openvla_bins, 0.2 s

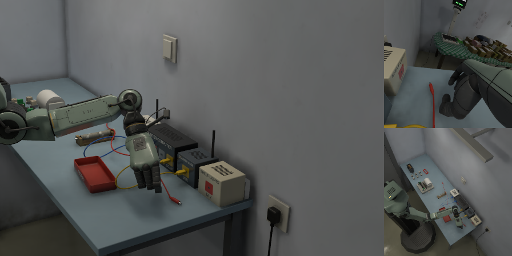R -97 173 1486, 23 90 37, 11 35 -93, 16, tips 22 31 129, 23 81 131, 8 53 89, -14 48 80. Base. Camera 747, 4 -93 -36

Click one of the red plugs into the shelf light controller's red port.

127 130 128 126 140 123 36 128 128 128 128 128 128 128 128 128 128 128 128 128 128 128
